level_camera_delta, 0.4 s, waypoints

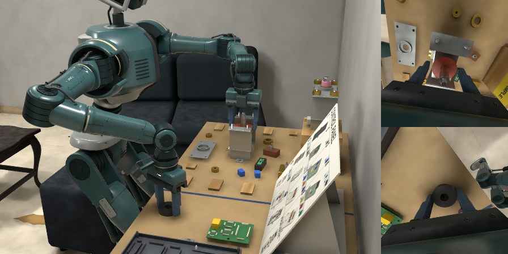R -76 636 1026, 1 100 -1, -69 1 73, 55. L 163 533 1367, 0 100 1, 95 1 -30, 69. Base. Camera 649, -1 37 93, 100 3 0

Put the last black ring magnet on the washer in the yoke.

R502480503500499500490 L500480500 B500500500
